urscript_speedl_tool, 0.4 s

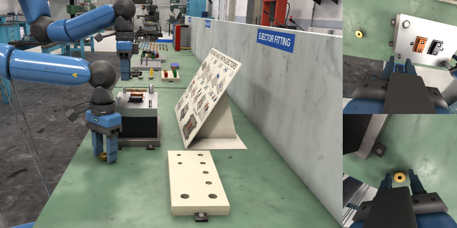R -176 380 801, 0 100 0, 77 0 -64, 48. L -156 216 1093, 0 100 0, 4 0 -100, 31. Base. Camera 398, 1 31 95, 100 -2 0

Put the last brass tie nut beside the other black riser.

speedl(in_tool([0.000, -0.001, 0.000, -0.02, 0.00, 0.00]), a=5) # right
rq_move(232) # right
speedl(in_tool([0.000, -0.001, 0.001, 0.00, 0.00, 0.00]), a=5) # left
rq_move(124) # left
set_base([0.000, 0.000, 0.000])
